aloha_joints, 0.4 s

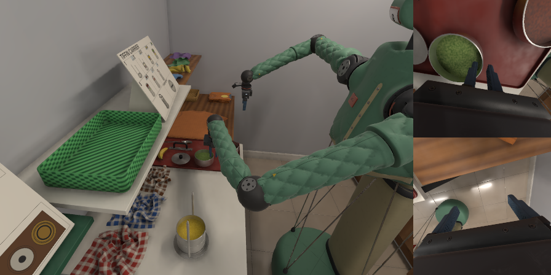R joints 13 95 -36 113 -95 67 -158, 542 -653 159, 0 0 -100, 0 -100 0, 110. L joints 59 11 -79 88 59 -92 -17, 715 -166 59, 0 0 -100, -100 0 0, 22. Torso joints 785. Base. Camera 653 843 827, 9 -84 -54, -99 -12 2
[1.027, 0.190, -1.386, 1.533, 1.031, -1.607, -0.290, 0.20, 0.233, 1.652, -0.635, 1.969, -1.660, 1.168, -2.759, 1.00, 0.785, 0.000, 0.000, 0.000]

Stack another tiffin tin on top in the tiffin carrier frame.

[1.023, 0.189, -1.402, 1.520, 1.024, -1.582, -0.292, 0.20, 0.233, 1.653, -0.635, 1.968, -1.659, 1.167, -2.761, 1.00, 0.784, 0.000, 0.000, 0.000]
